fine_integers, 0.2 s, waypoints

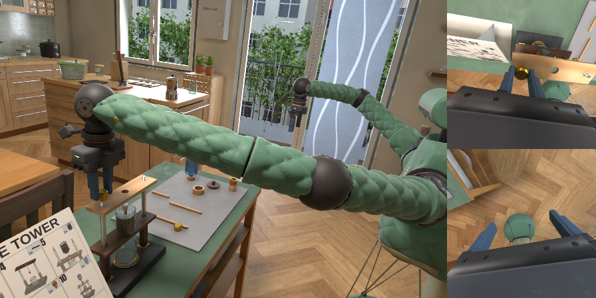R 658 -186 261, 0 0 -100, 0 -100 0, 110. L 783 893 292, 0 0 -100, 4 -100 0, 27. Base. Camera 244 1307 660, 45 -82 -35, -86 -51 10
65775,-18564,26083,31393,-10,-39,11000,78308,89287,29228,31405,613,-50,2737,0,0,0

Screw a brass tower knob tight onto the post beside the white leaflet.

65761,-18575,26091,31403,-10,-43,11000,78368,89319,29293,31400,617,-51,1523,-6,3,0
